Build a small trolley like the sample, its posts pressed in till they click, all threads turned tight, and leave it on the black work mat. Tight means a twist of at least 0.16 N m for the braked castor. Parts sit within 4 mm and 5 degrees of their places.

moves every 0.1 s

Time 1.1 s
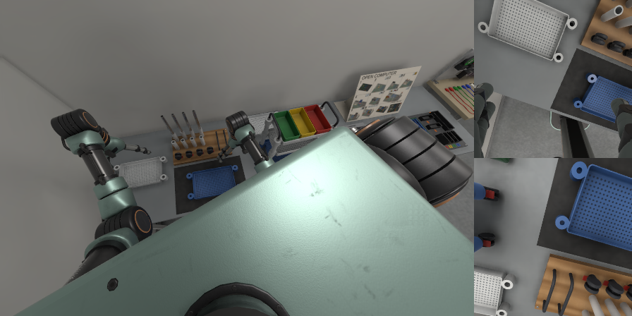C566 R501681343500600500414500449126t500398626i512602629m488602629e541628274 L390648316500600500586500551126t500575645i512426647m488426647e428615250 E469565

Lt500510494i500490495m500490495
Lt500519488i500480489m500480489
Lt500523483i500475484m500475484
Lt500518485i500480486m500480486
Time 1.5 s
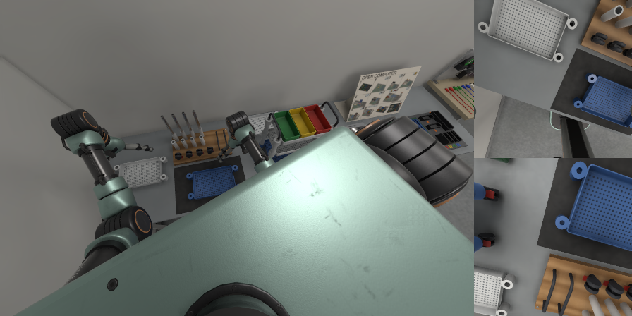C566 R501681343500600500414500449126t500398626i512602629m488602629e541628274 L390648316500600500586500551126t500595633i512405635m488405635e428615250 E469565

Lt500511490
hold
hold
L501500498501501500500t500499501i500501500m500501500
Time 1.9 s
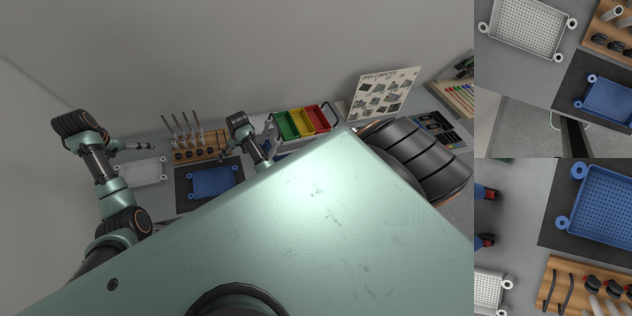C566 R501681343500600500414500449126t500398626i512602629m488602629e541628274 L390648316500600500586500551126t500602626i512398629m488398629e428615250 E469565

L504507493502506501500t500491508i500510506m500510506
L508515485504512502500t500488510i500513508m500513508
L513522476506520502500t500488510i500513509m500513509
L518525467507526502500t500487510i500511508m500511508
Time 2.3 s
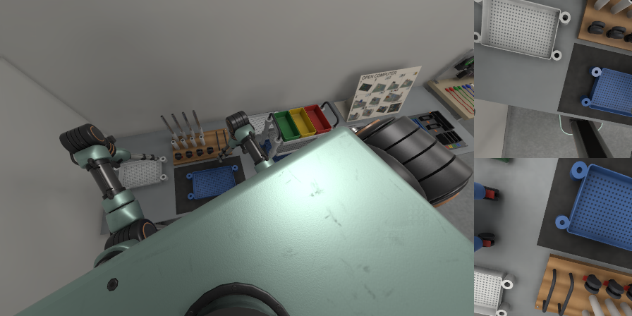C566 R501681343500600500414500449126t500398626i512602629m488602629e541628274 L394656309499600506595499532126t500590636i512411637m488411637e433620242 E469565

L522524460506530502500t500488508i500512508m500512508
L525520456505531501500t500487508i500514508m500514508
L526516454503531501500t500487505i500514506m500514506
L526513454502531500500i500513504m500513504
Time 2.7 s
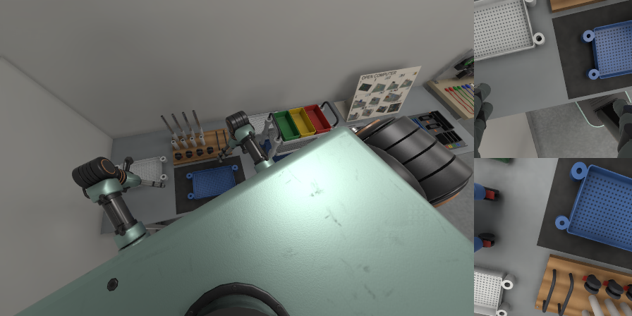C566 R501681343500600500414500449126t500398626i512602629m488602629e541628275 L403663294500599513600500494126t500577644i512424645m488424645e442628221 E469565

L527511453502531500500t500493501i500511501m500511501
L527509453502531500500i500513500m500513500
L527508452501530501500t500498500i500512500m500512500
L528507453501530501500t500495500i500512500m500512500
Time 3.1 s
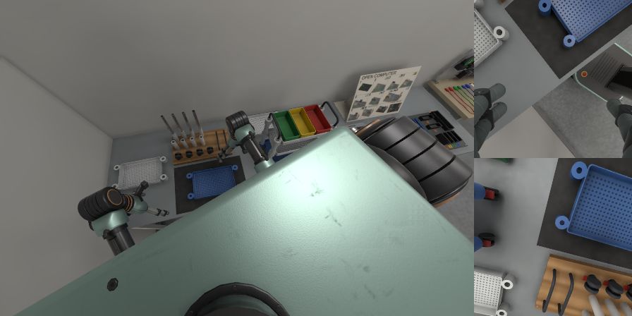C566 R501681343500600500414500449126t500398626i512602629m488602629e541628275 L414667275505599514588502452114t500570645i512440647m488440647e449629200 E469565

L528506453501529500500t500489500i500512500m500512500
L528506453501530500500t500489500i500512500m500512500
L525506456501528501500t500490500i500512500m500512500
L524505460501526501500t500491500i500512500m500512500
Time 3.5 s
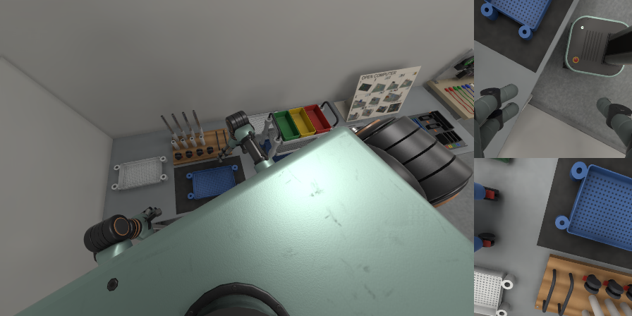C566 R500681343500600500414500449126t500398626i512602629m488602629e541628275 L426670254510599512557504418086t500557646i512455647m488455647e456623180 E469565

L519503468501520500500t500491500i500512500m500512500
L514502477501514500500t500490500i500510500m500510500
L507501487500508500500t500490500i500505500m500505500
Lt500489500i500504500m500504500
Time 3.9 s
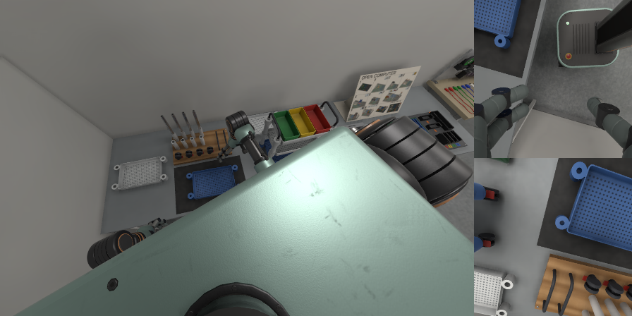C566 R500681344500600500414500449126t500398626i512602629m488602629e541628276 L430671247512599511542505409064t500546646i512465647m488465647e459618169 E469565

Lt500490500i500502500m500502500
Lt500494500i500501500m500501500
Lt500490499i500509499m500509499
Lt500495500i500501500m500501500 B496507508
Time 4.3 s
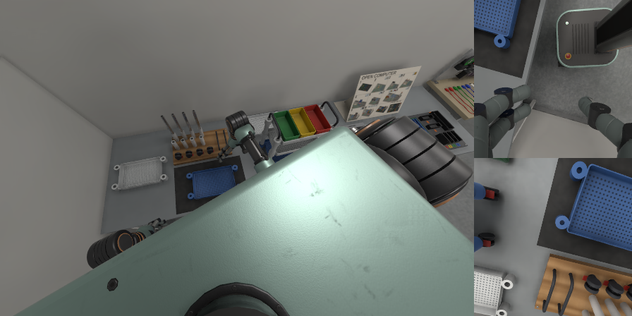C566 R500681343500600500414500449126t500398626i512602629m488602629e541628275 L430671246512599511542505409049t500535645i512470646m488470646e458618169 E469565

Lt500487497i500509498m500509498 B488519521
Lt500500501i500496500m500496500 B478533537
Lt500502500 B472541546
Lt500505501 B469545552
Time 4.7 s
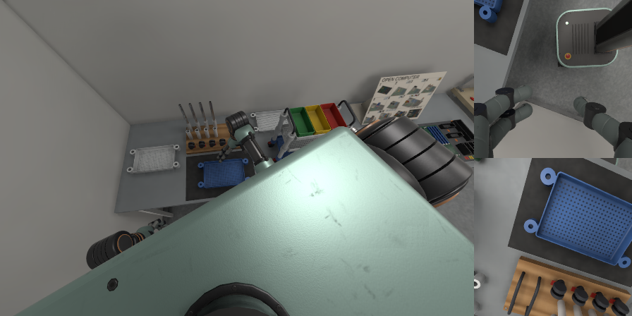C566 R500681342500600499414500449126t500398626i512602629m488602629e542628275 L430671245512599511542505409047t500533645i512468646m488468646e458617170 E469565

B471542548
B478533538
B487520523
hold
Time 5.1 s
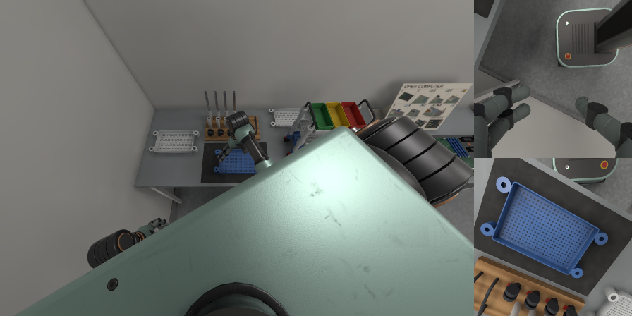C565 R502680345501600501414501449126t500398626i512602629m488602629e543629279 L431671248513598512542506409050t500534645i512467646m488467646e461618173 E469565

hold
hold
hold
hold
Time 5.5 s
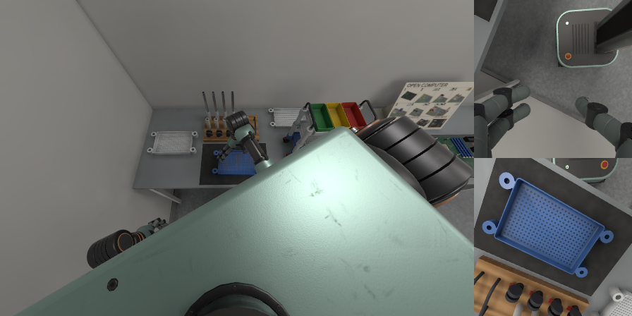C566 R500681343500600499414500449126t500398626i512602629m488602629e540628274 L430671246512599511542505409050t500534645i512467646m488467646e458618167 E469565

hold
hold
L502499500
hold
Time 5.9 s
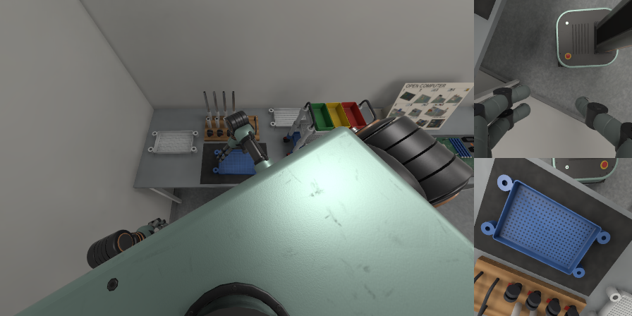C566 R500681344500600500414500449126t500398626i512602629m488602629e541628276 L431671247512599511542505409050t500534645i512467646m488467646e459618170 E469565

hold
hold
R500503498e500505500 L500504498e500505500
R500511498e500513500 L500512498e500513500
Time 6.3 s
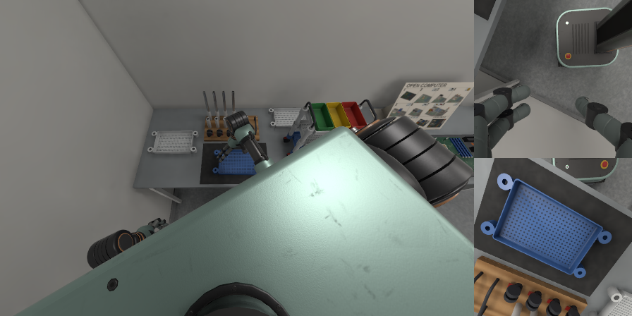C566 R500681343500600500414500449126t500398626i512602629m488602629e541628275 L430671247512599511542505409050t500534645i512467646m488467646e459617169 E469565

R500520499e500520500 L501520499e500520500
R501525500e500522500 L501524500e500522500
R501524500e500522500 L501524500e500522500
R501520499e500522500 L500520500e499522500
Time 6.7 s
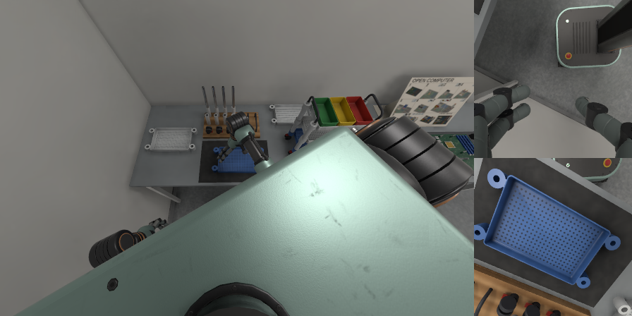C566 R500682343500600500414500449126t500398626i512602629m488602629e541627275 L431672246512599511542505409050t500534645i512467646m488467646e459617169 E469565

R500510499e500516500 L500511499e499516500
hold
hold
hold
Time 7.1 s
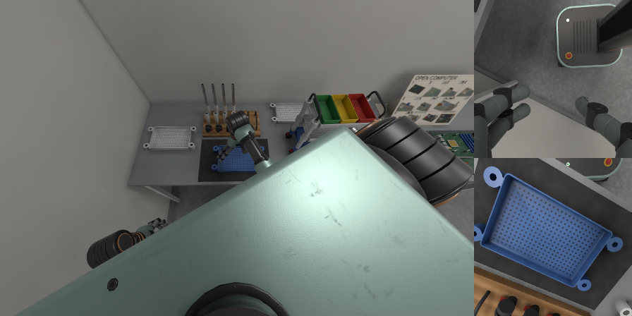C566 R500681343500600500414500449126t500398626i512602629m488602629e541628275 L430671247512599511542505409050t500534645i512467646m488467646e459618169 E469565

hold
R501500500500501500500t500501501i500499501m500499501
R501503500500508500500t500505505i500494504m500494504
R501505501500517500500t500505504
R501509502500528500500t500505504i500495503m500495503
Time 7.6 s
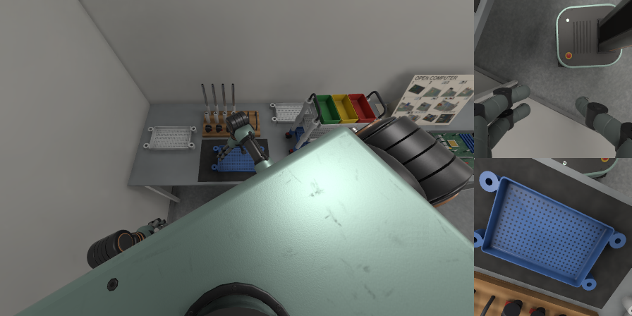C566 R500682343500600500409500459126t500401629i512598632m488598632e541628276 L430671246512599511542505409050t500534645i512467646m488467646e459618169 E469565

R501511504501536500500t500503502i500500499m500500499
R502513503500541500500t500510506i500495503m500495503
R502513503500544500500t500503502i500497501m500497501
R502514503500546500500t500509506i500492505m500492505
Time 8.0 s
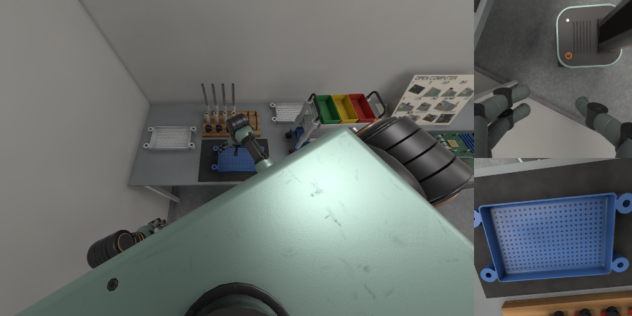C566 R501687345500600500401501513126t500408634i512593634m488593634e541628277 L430671246512599511542505409050t500534645i512467646m488467646e458618169 E469565

R501514504501546500500t500497499i500499500m500499500
R502513503501546500500
R502513503501546500500i500503498m500503498
R503514502500546501500
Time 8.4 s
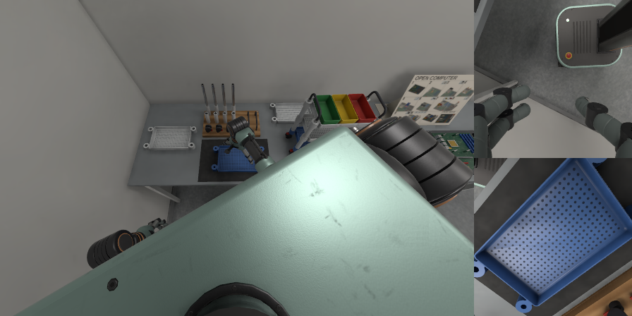C566 R501693347501600500429500570126t500406633i512592635m488592635e542628279 L430671246512599511542505409050t500534645i512467646m488467646e459618169 E469565

R503515502500546501500
R503515501500542500500
R502514500500538500500
R501512500500530500500
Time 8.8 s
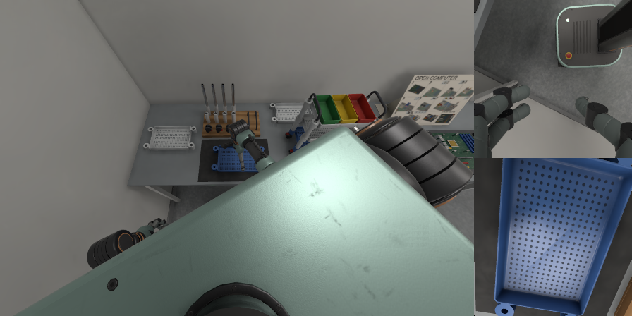C566 R502699347500600500476501597126t500406633i512593634m488593634e542628280 L430671246512599511542505409050t500534645i512467646m488467646e458618169 E469565

R501509500501521500500
R501505499501511500500
hold
R500500499
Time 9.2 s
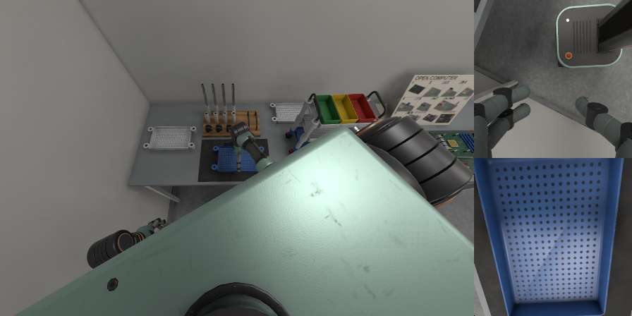C566 R503703348500600500501500600126t500406633i512593634m488593634e542628281 L430671246512599511542505409050t500534645i512467646m488467646e458618169 E469565

hold
hold
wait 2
R501498499 L501499499
hold
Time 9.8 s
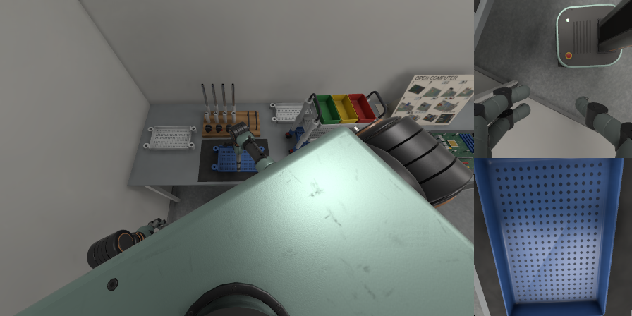C566 R502703348500600500501500600126t500406633i512593634m488593634e542628281 L430671246512599511542505409050t500534645i512467646m488467646e459618169 E469565

L501499498
hold
R500499499 L501499499
hold
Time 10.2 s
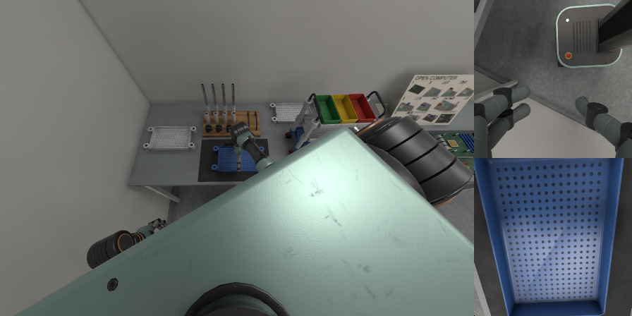C566 R502702348500600500501500600126t500406633i512593634m488593634e542628280 L431671246512599511542505409050t500534645i512467646m488467646e459618169 E469565

R500503499
R501511499
R501518499500501501500
R500521499
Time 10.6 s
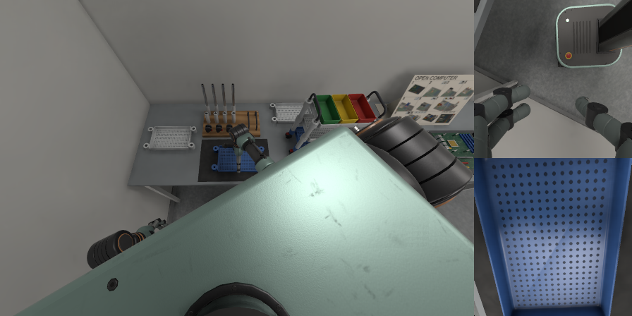C566 R502707347500600500501500600126t500406633i512593634m488593634e542628281 L431671246512599511542505409050t500534645i512467646m488467646e459618169 E469565

R500519499500500500500
R500517499
R501512499
hold
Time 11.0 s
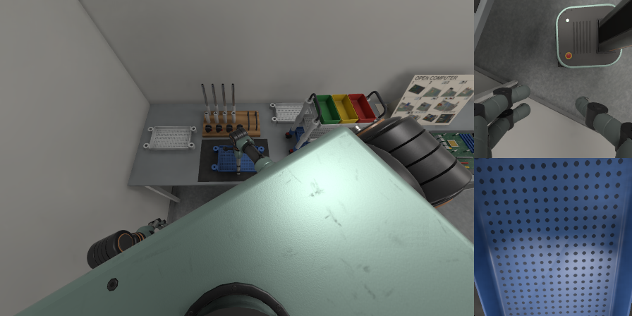C566 R502714347500600500501500600126t500406633i512593634m488593634e540627283 L431671246512599511542505409050t500534645i512467646m488467646e459618169 E469565

hold
R500499499
Rt500510507i500491506m500491506
Rt500505503i500497502m500497502
Rt500515508i500489506m500489506
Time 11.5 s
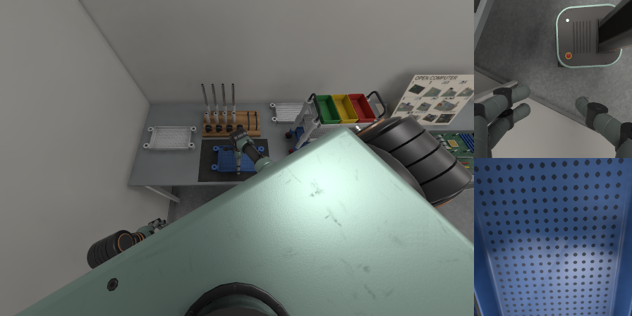C566 R502714347500600500501500600126t500410636i512591636m488591636e540627283 L431671246512599511542505409050t500534645i512467646m488467646e459618169 E469565

Rt500526511i500480509m500480509
Rt500538512i500470511m500470511
Ri500470511m500470511
Rt500536511i500469511m500469511
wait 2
R501490499 L499493508503501498500
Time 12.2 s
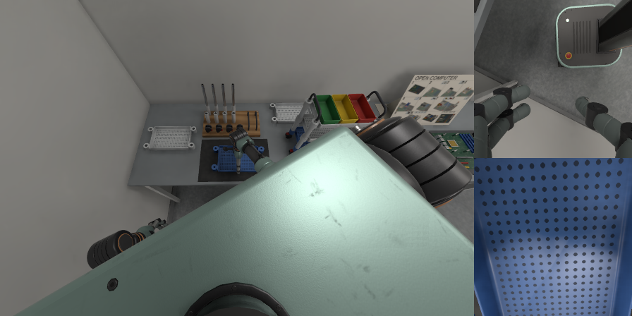C566 R502714347500600500501500600126t500414637i512588636m488588636e540627283 L431671246512599511542505409050t500534645i512467646m488467646e459618169 E469565

R500478499500500501500 L497487518506503495500
R495467501500497505500 L495480529509504492500
R491462500499495510500 L494475536511505489500
R486463500499492515500 L493471541513506487500
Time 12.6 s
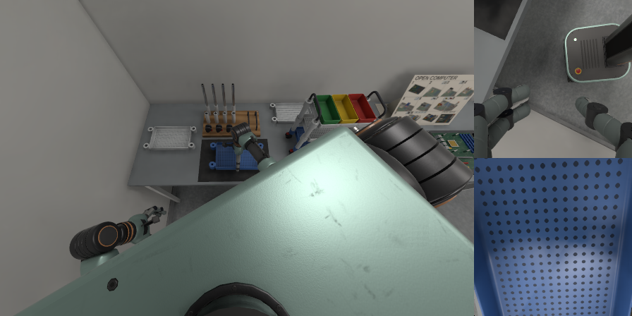C566 R500701347491600499496501600126t500413637i512588637m488588637e544628281 L429662260525594523537512408050t500534645i512467646m488467646e445621172 E469565

R482467499498491517500 L493468543514506486500
R479472499498490518500 L493467542514506486500
R478473499498490519500 L492466542515506486500
R476474498498491520500 L491466541515505486500
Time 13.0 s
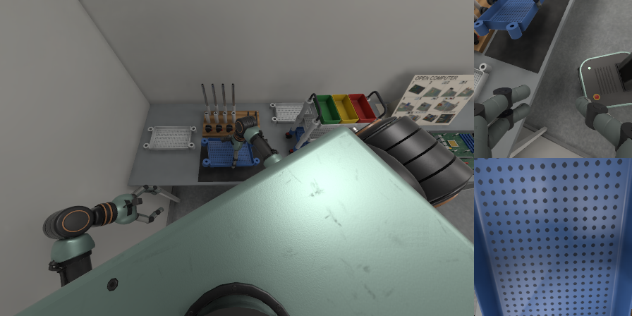C566 R492692347470595494484501599126t500413637i512588637m488588637e549628281 L426651275543583535533522408050t500534645i512467646m488467646e425621181 E469565

R475474498498491520500 L490466539515505486500
R475475497498491519500 L490467537514505486500
R475475497498491519500 L490467537515505486500
R474475497498491519500 L491467535515504486500
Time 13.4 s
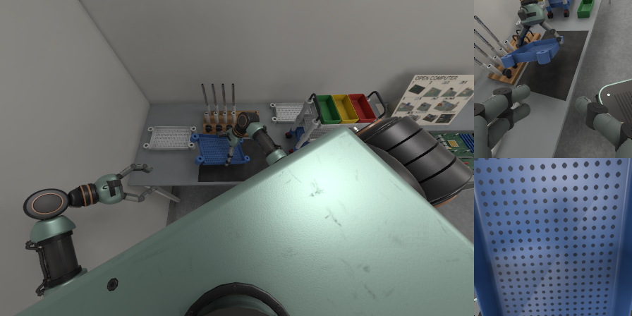C566 R479681345444581485470497595126t500413637i512588637m488588637e551627285 L422635294562562548533535412050t500534645i512467646m488467646e415621193 E469565

R474476497498491520500 L491467534515504486500
R475476496498492520500 L491468532514504486500
R475476496499492519500 L492469532514504486500
R475476496499492519500 L493470531514504486500
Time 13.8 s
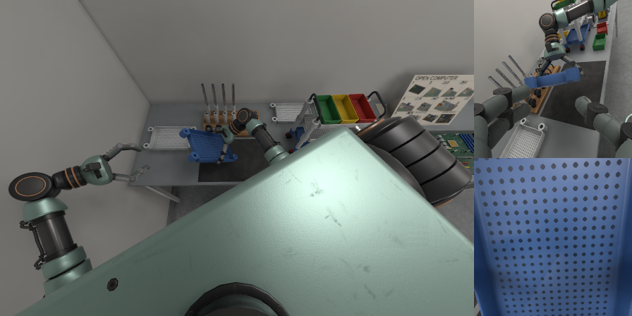C566 R468671344427564476460489591126t500413637i512588637m488588637e550627288 L418622307575538554536545418050t500534645i512467646m488467646e410620206 E469565

R474476496498492520500 L495471531514504486500
R474475495498492520500 L496472530514505486500
R475475494499492519500 L499475529514505487500
R476475494499492519500 L504479527513504488500
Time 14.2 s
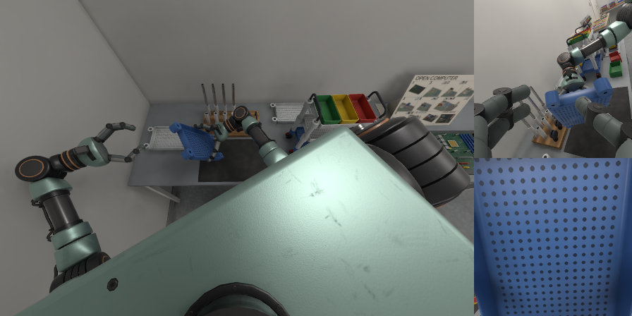C566 R457661342416541465454479586126t500413637i512588637m488588637e545625292 L417610320584511553540553425050t500534645i512467646m488467646e410619221 E469565

R476475494498492520500 L510484525511503489500
R475474493498492520500 L515490519507502493500
R475474492499493520500 L518495514
R477476493499494518500 L512498506
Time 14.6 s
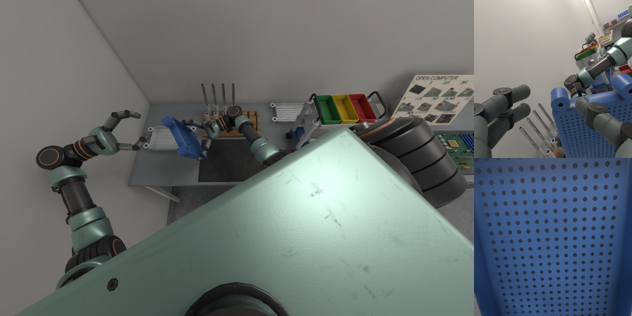C566 R446651339412516455453467582126t500413637i512587637m488587637e537623297 L423607328586500551542556428050t500534645i512467646m488467646e415618231 E469565

R479477492499494517500 L506498501
R484481494499495513500
R488486495499496510500
R494492497
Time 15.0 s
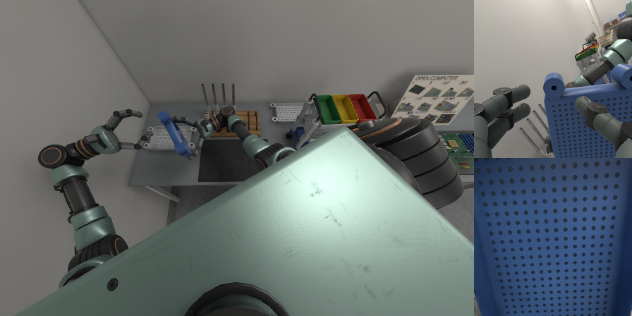C566 R440644337414500449454460579126t500413637i512587637m488587637e530619301 L423607328586500551542556429050t500534645i512467646m488467646e416619232 E469565

hold
hold
hold
hold
hold
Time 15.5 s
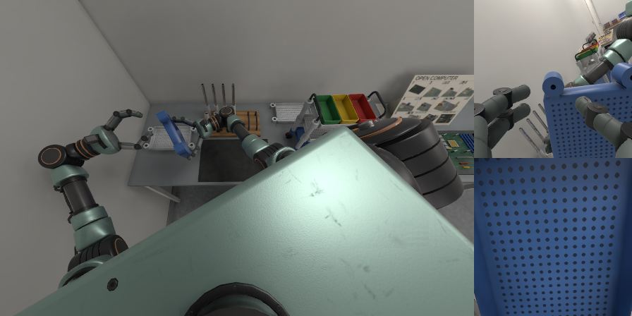C566 R439644337414500449454460579126t500413637i512587637m488587637e529619301 L423607328586500551542556429050t500534645i512467646m488467646e416619232 E469565

hold
hold
hold
L508499503500500499500t500497500i500502500m500502500
L516499508501501498500t500489498i500508499m500508499
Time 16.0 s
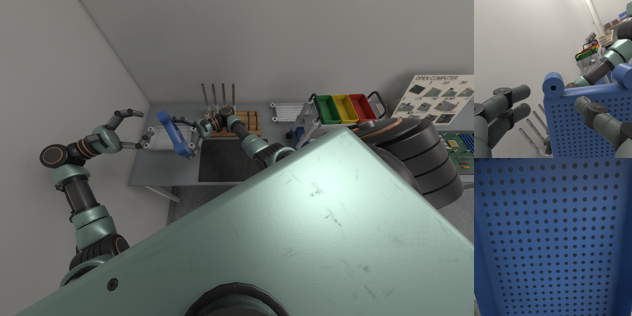C566 R440644337414500449454461579126t500413637i512587637m488587637e529619301 L425607329586499551543555428048t500533645i512468646m488468646e417619232 E469565

L522499512t500496500i500503500m500503500
R502498499 L523498513501501499500t500502501i500500501m500500501
L521498511i500497501m500497501
L518498509
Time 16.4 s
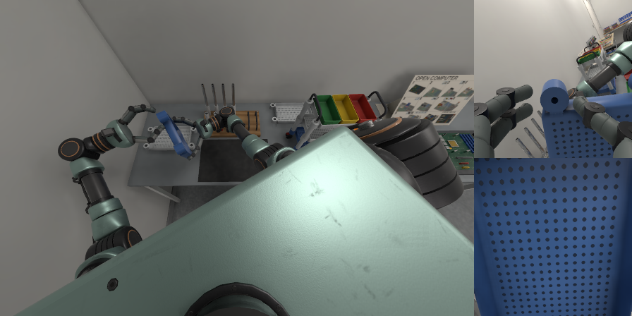C566 R440644337414500449454461579126t500413637i512587637m488587637e529619301 L432607334587497550543555429045t500531646i512470647m488470647e423620237 E469565

Rt500535511i500470511m500470511 L515498506
L513498505500500500500t500495500i500505500m500505500
L509499503t500487500i500512500m500512500
L504500501i500512500m500512500
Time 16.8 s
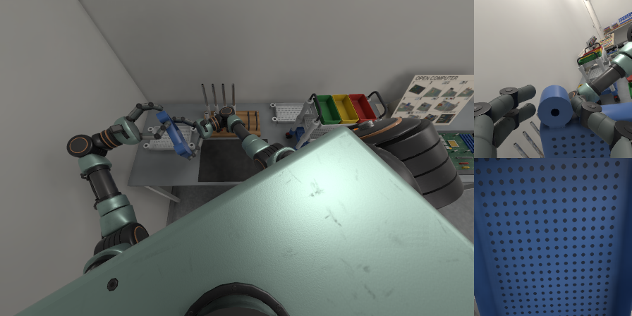C566 R440644337414500449454461579126t500413637i512587637m488587637e529619301 L437607337587497550543555428033t500525646i512475647m488475647e427620239 E469565

L500501500t500494498i500504499m500504499
Lt500485493i500509496m500509496
R501498498501500501500 L500500499t500475488i500517493m500516493
Lt500469483i500523490m500522490
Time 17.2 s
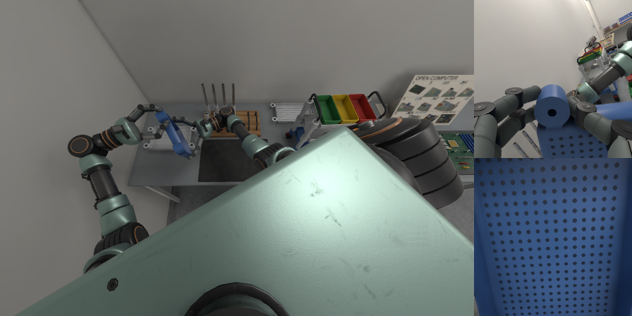C566 R440644337414500450454461580126t500413637i512587637m488587637e529619301 L437607337587497550543555428023t500521644i512479645m488482645e427620239 E469565

Lt500469483i500525490m500521491
Lt500466481i500528488m500524490
L500499499t500467482
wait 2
R501499498t500517508i500486507m500485507
Rt500499500i500500501m500500501
Rt500499499i500502500m500502500
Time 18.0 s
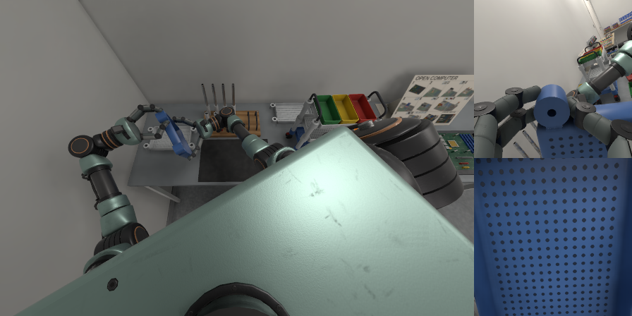C566 R439644337414500450454461580126t500411636i512589636m488589636e529619301 L437608337587497550543555429022t500520644i512480645m488483645e427620239 E469565

Rt500498498i500502499m500503499
Rt500498497i500503498m500503498
Rt500491493i500509495m500509495
R501499499t500489492i500511494m500510495
